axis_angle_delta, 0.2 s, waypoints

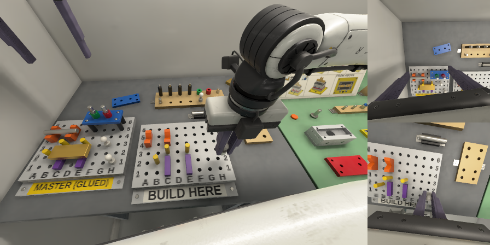R 288 -155 931, 1 -1 -100, -14 -99 1, 17. L 570 234 1087, 0 0 -100, 0 -100 0, 128. Base. Head -12 51. Camera 144 -16 1254, 61 -13 -78, -21 -98 0

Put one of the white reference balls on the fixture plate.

right position: -2.3 0.6 -1.6; rotation: 0.40 0.91 0.09 1.0; gripper: 0.0
left position: -0.1 0.0 0.0
base: 0.0 0.0 0.0
head: -0.3 -0.1
